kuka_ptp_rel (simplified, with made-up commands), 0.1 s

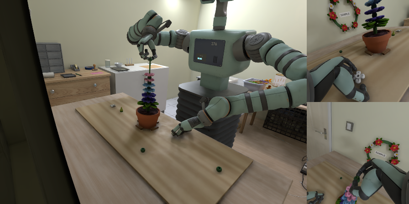R joints 86 45 -57 107 -139 79 -117, 507 33 1115, -6 49 -87, 99 14 1, 6, tips 15 26 91, 16 50 92, 5 38 54. L joints 48 70 -74 116 36 -30 97, 435 164 829, -7 -50 -86, -99 14 0, 28, tips 13 -12 91, 13 -67 92, 5 -37 62. Torso joints 261. Camera 901 557 1207, -58 -72 -37, -79 61 5

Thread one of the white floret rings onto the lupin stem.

R: PTP_REL {A1 -1.47, A2 -0.53, A3 -0.02, A4 0.24, A5 -1.49, A6 -0.27, A7 0.19}
R: GRIP(0.0)
L: PTP_REL {A1 0.05, A2 0.05, A3 0.00, A4 0.05, A5 0.05, A6 -0.02, A7 0.01}
L: GRIP(27.5)
